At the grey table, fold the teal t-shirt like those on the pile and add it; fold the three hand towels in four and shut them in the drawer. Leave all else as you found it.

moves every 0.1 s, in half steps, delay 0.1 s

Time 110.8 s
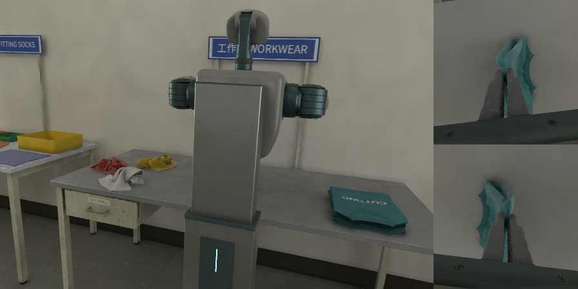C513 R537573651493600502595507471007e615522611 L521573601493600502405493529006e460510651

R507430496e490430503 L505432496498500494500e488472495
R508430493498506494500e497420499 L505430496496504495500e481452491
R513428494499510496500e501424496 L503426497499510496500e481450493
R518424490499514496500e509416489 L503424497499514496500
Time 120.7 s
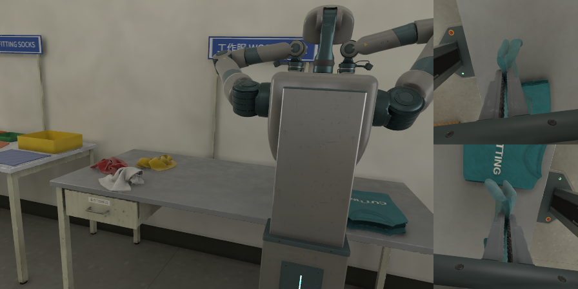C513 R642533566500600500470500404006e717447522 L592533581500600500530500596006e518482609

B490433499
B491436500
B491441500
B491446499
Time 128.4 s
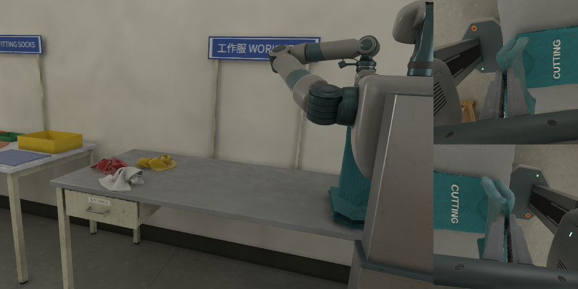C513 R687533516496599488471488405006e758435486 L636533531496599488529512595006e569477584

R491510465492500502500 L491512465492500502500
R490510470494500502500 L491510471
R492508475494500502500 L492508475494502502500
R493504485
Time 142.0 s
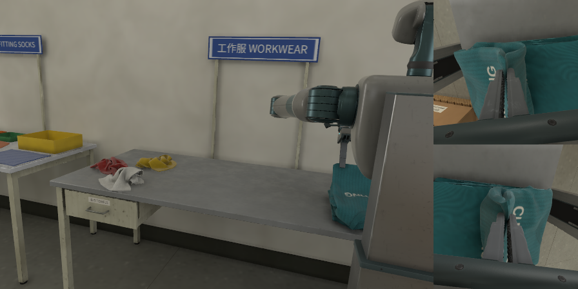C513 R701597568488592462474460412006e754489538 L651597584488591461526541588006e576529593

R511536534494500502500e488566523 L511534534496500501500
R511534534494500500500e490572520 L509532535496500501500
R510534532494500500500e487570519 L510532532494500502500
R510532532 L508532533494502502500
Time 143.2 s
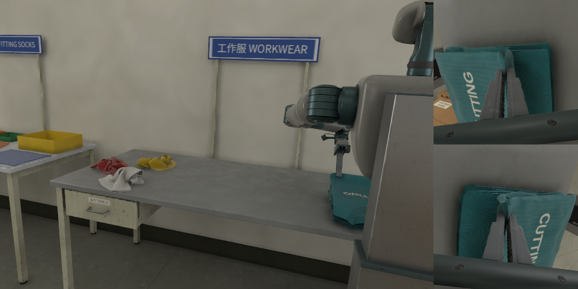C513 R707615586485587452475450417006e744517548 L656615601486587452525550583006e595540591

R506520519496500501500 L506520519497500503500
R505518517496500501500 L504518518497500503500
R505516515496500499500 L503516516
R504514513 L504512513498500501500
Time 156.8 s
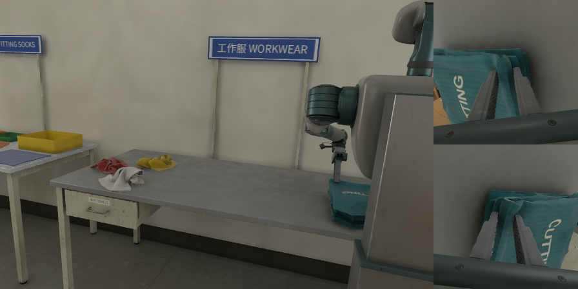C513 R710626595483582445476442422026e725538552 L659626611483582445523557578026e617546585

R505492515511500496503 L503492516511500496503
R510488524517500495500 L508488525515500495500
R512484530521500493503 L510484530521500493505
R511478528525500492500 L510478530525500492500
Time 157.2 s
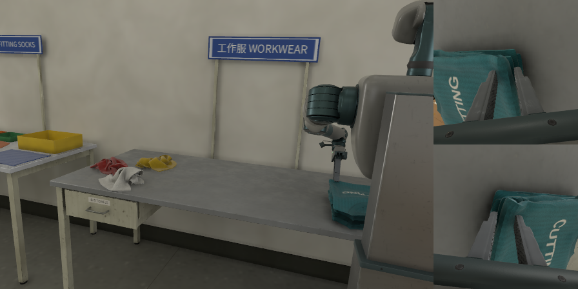C513 R711625600485586452475450417032e728533552 L660625615485586452525550583033e614544586

R508472525527500491503e551450490 L509470527527500491503e452464522
R507462521529500491500 L505464522529500491500
R504454520529500493503 L505456517527500491503
R505450515527500493500 L504452513527500491500
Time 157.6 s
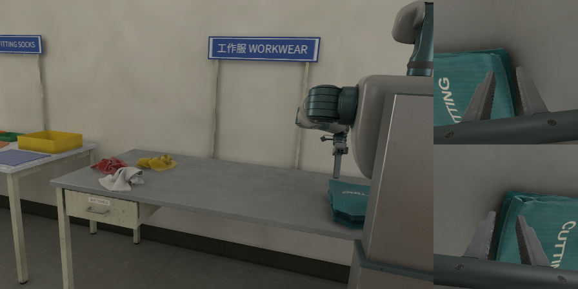C513 R712619604490594466473465410038e739522550 L662619620489594467527535590039e603537590

R504450511523500495500 L504450511523500493500
R502456508519500494500 L502456508519500494500
R501464504515500495500 L501464504513500494500
L500478500507500496500
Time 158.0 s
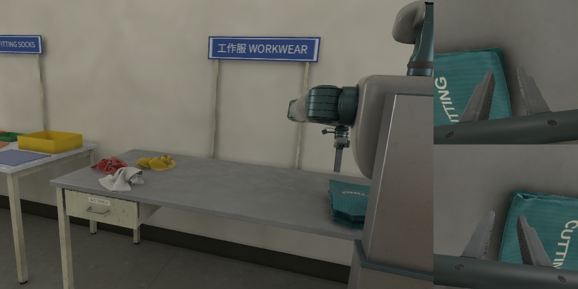C513 R713612606494597479472478407038e745511547 L662612622493597479528522593039e595532592

hold
R499496498
hold
hold
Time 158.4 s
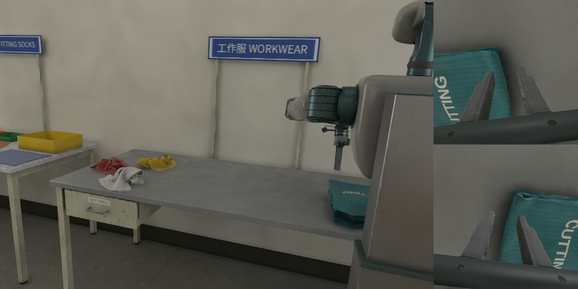C513 R713611606494598480472479406038e746510547 L663611622494598480529521594039e594531592

hold
hold
L499498498
R500498500 L500498500
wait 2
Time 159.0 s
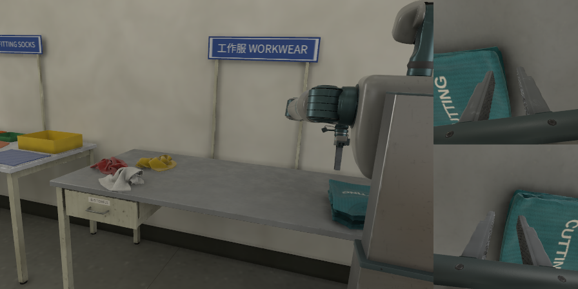C513 R713611607494598480472479406038e746510547 L663611622494598480528521593039e594531592

R499498498
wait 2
B500501500
B500504500
B500509500
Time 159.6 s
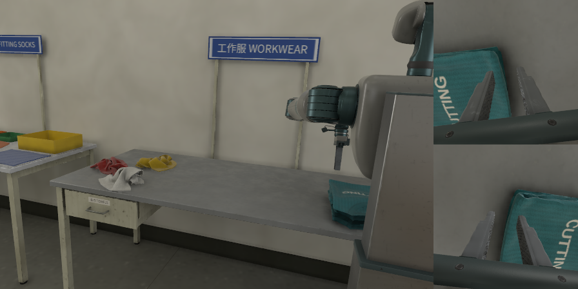C513 R713611607494598480472479406038e745510547 L662611622494598480528521593039e593531593

B500515500
B500520500
B500526500
B500531500
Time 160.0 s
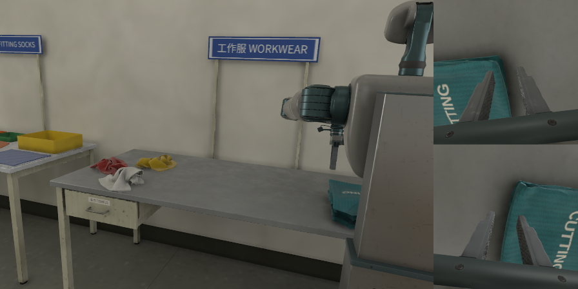C513 R705611609494598480472479406038e737510550 L654611625494598480528521594039e585531595

B500536500
B500541500
B500546500
B500550500
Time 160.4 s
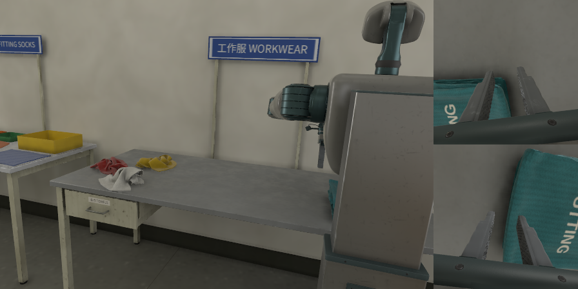C513 R688611615494598480472479406038e720510555 L638611630494598480528521593039e569531600

B500554500
B500558500
B499561500
B499564500
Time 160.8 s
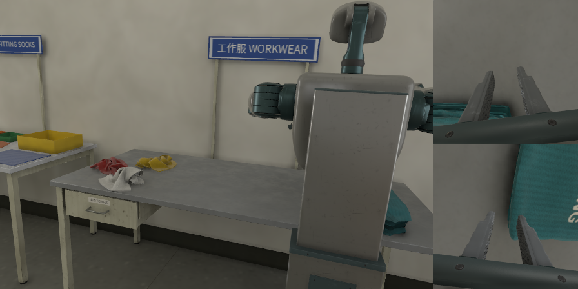C513 R664611622494598480472479406038e697510562 L614611637494598480529521593039e545531608

B500567500
B500570500
B500571500
B500572500
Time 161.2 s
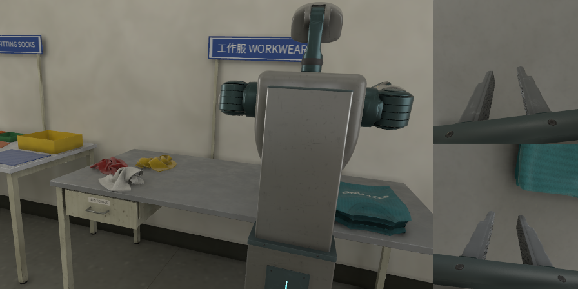C513 R635611631494598480472479406038e668510571 L585611646494598480529521593039e516531617

B500573500
B500574500
B500575500
B500574500
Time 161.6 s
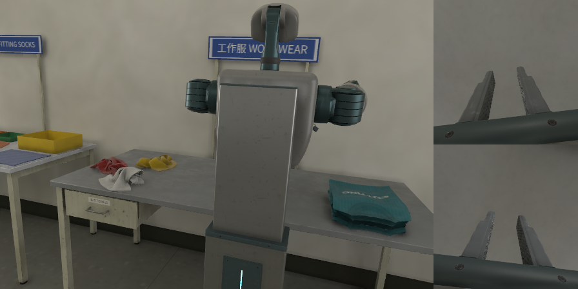C513 R604611641494598480472479406038e637510581 L554611656494598480529521593039e485531627

B499573500
B499572500
B500570500
B500568500
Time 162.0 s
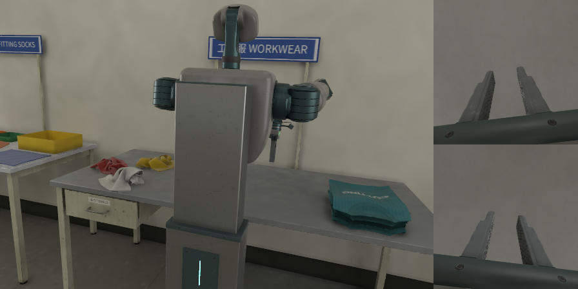C513 R574611650494598480472479406038e607510590 L524611665494598480529521593039e455531636

B500566500
B500563500
B500559500
B500556500
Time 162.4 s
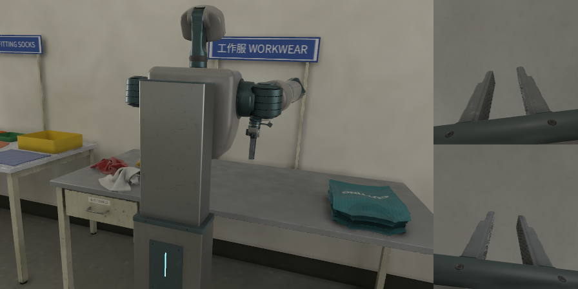C513 R548611658494598480472479406038e581510599 L497611674494598480529521593039e429531644

B500552500
B500548500
B499543500
B499539500
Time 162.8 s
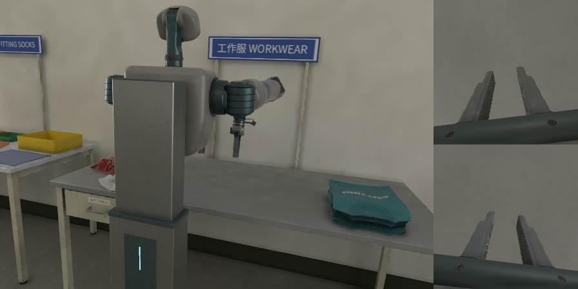C513 R527611665494598480472479406038e561510605 L477611680494598480529521593039e409531651

B500534500
B500528500
B500523500
B500518500
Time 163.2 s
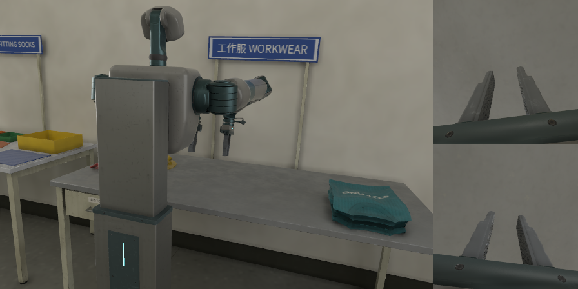C513 R515611669494598480472479406038e548510609 L465611684494598480529521593039e396531654

B500512500
B500506500
hold
hold
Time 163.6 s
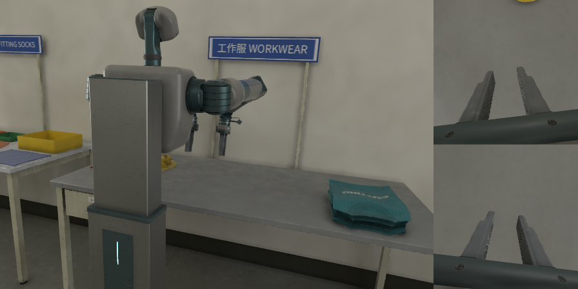C513 R512611670494598480472479406038e545510610 L462611685494598480529521593039e393531655

hold
hold
hold
B500501500
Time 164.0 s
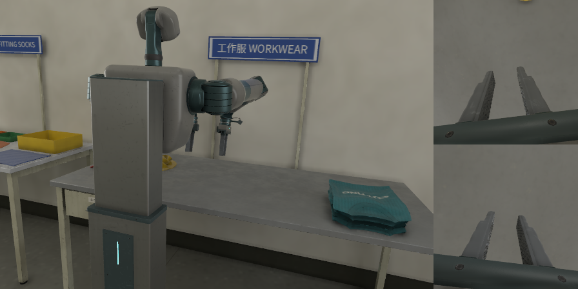C513 R512611669494598480472479406038e545510610 L462611685494598480529521593039e393531655

B497507500
B491519501
B484533502
B480544503
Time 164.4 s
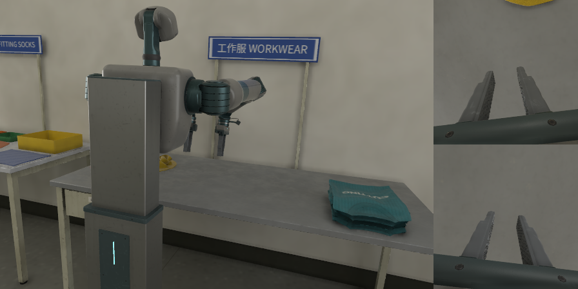C513 R505612669493598480472479406038e537510609 L455611684493598480528521593039e384531654

B477550504
B476552504
B477550503
B480543503
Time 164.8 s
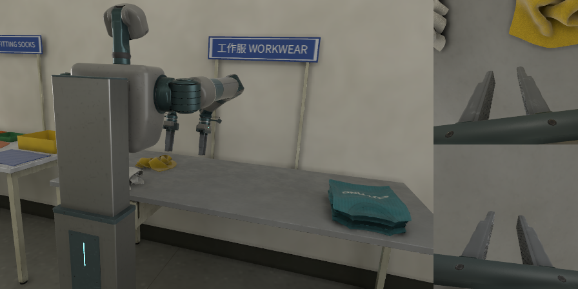C513 R477611666495598480473479406038e511510607 L426611681495598480527521594039e359531651

B485533502
B491520502
hold
hold
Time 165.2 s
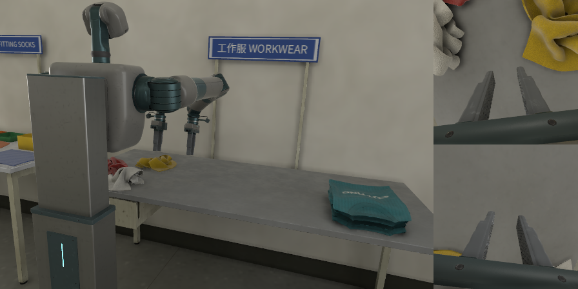C513 R465611665495598480474479406038e500510606 L415611680495598480527521594039e348531649

hold
hold
hold
hold
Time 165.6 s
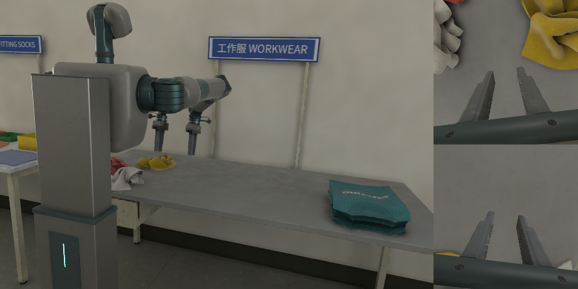C513 R467611665494598480474479406038e501510606 L416611680494598480527521594039e348531649

hold
hold
hold
hold
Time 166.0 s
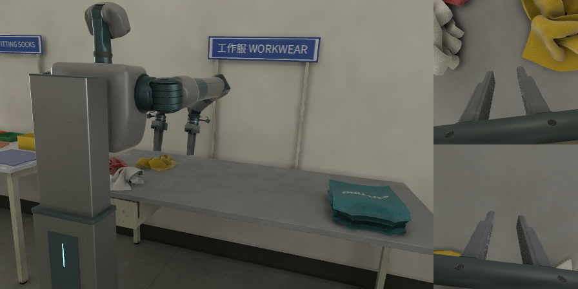C513 R467611665494598480474479406038e500510606 L416611680494598480527521594039e348531649

hold
hold
R498498494500496500500 L494498495
R495498491502492501500 L490498495502502499500
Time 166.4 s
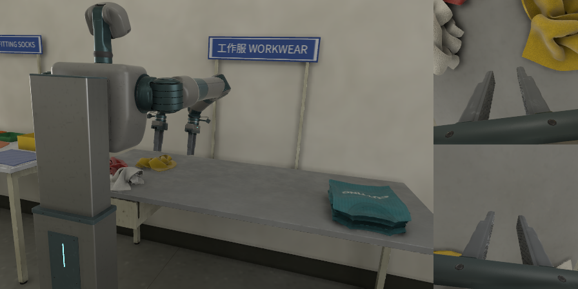C513 R466611665495598480474479406038e501510606 L416611680494598480527521594039e348531649

R494498487502486501500 L485498492
R494498487502484501500 L481498491502504499500
R493498485502482501500 L480496489502504499500
R491498484502480501503 L478498490502504499503
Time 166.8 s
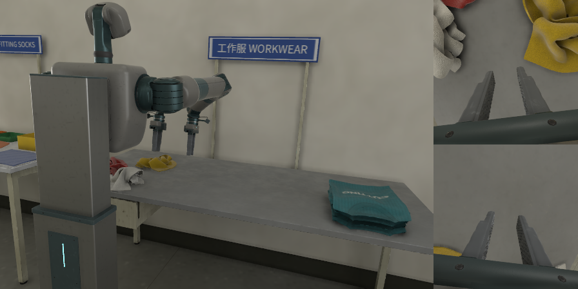C513 R466611664495598481481480404038e501509606 L413611679494598481528520594039e345531649

R488498483502478501500 L476498489504504499500
R488498483502476501500 L474498489503506497500
R488498481502474501500 L471498488503506497500
R487498479505472503500 L471498488503506497500
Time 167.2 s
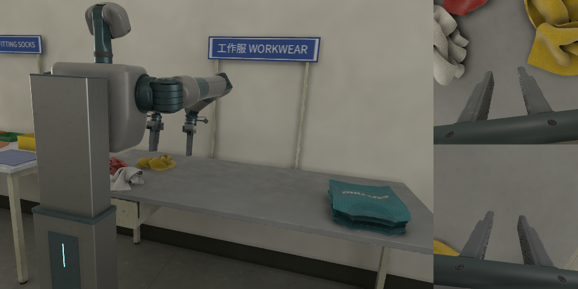C513 R464611661497598482496482402041e503508605 L409611677495598483532518593042e337531649

R487498477505470503500 L469498486504506499500
R487498477505468503500 L468498484504506499500
R485498477505468503500 L466496485504508499500
R482498476505466503500 L466498485504508499500
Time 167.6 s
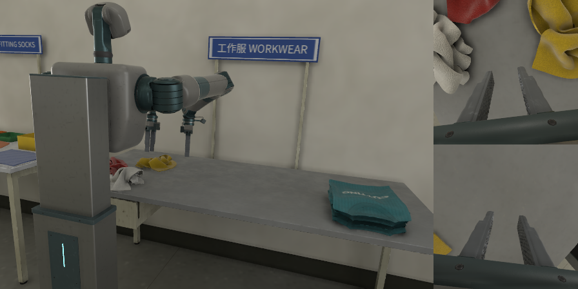C513 R461611657499599484515485402041e505506604 L403611675495599486535515592042e330530649

R482498474505464503500 L464498486504508499500
R482498474505464503500 L464498484503508497500
R480500475505462503500 L463498482503508497500
R479500473505462503500 L463498482503508497500e456494492
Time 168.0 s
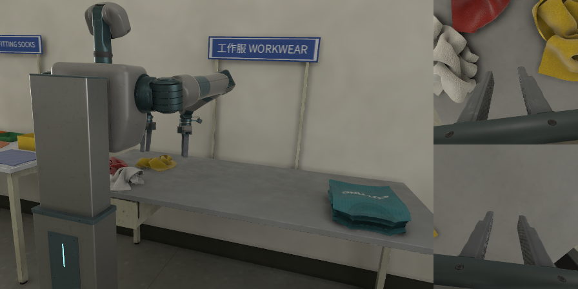C513 R458611654500599488536488407041e506504603 L397611673496599488540512591042e322530647

R477500471505460503500 L461498482506508498500
R477500471505460503500 L461496482506508498500
R475500472505458503500 L463498482506508498500
R474498470505456503503 L463498480504510499503
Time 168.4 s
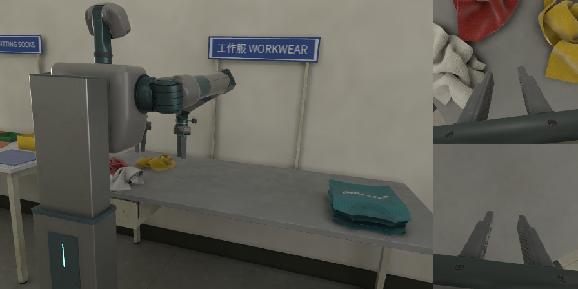C513 R454612649502600491557491418041e507504602 L391611670497600492545509589042e314529646

R474498470505456503500 L463498480506510498500
R474498470506456505500 L463498480505510496500
R472500471506454505500e498496501 L465498479505510496500
R470500469506454505500 L465498479505510496500
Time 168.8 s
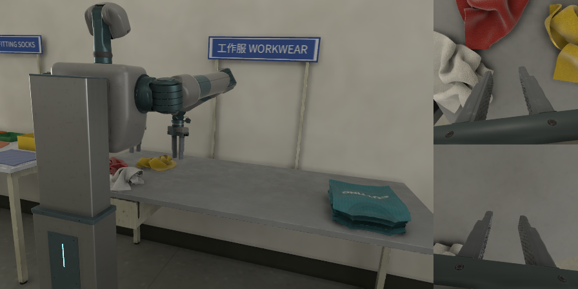C513 R450612645502600494574495433044e507503602 L385611668498600495549505587045e308529644

R469500467505452503500 L466498477506510498500
R469500467505452503500 L466498477506510498500
R469500467506452505500 L468498478506510498500
R467500468506452505500 L470498478504510499500
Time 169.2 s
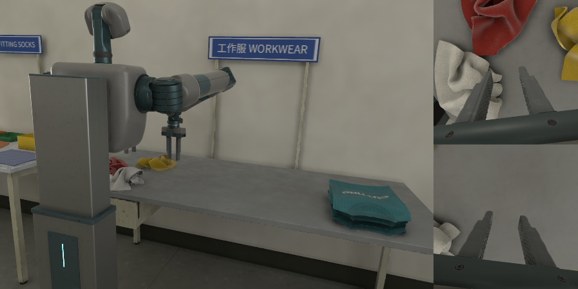C513 R444612639501600498592498461044e506501602 L378611664500600499555501583045e298528640

R467500466503452503500 L470498476502510499500
R464502465502452501500 L470498476502510499500
R464502463500452500500 L470500476500510500500
R462502463500452500500 L470500476500510500500
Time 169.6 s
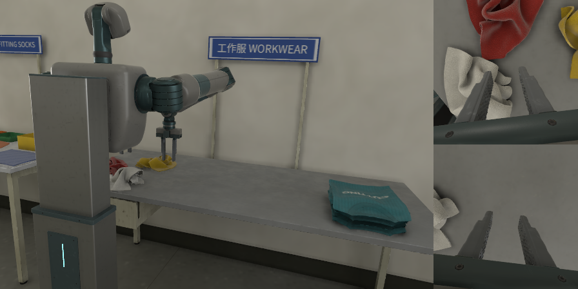C513 R438612634500600500599500488044e505502603 L373611660500600500560500580045e292528637

R459502462500450500500e475502514 L470500476500510500500
R459502462500450500500e473502514 L472500475500510500500
R459502460500450500500e471498513 L472502475500510500500
R457504461500452500500e469502514 L471504473500510500500
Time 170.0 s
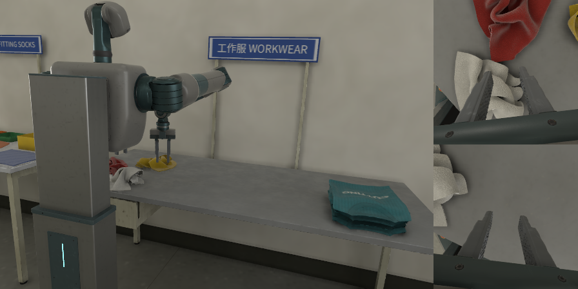C513 R431613628500600500598500518044e500501605 L368611656500600500565500576045e287528634

R457504461500452500500e467502514 L472504475500510500500
R456504463501452502500 L472502475500510500500
R456506463499452502500 L474504476500510500500
R456506463498454501500 L476506476498510501500
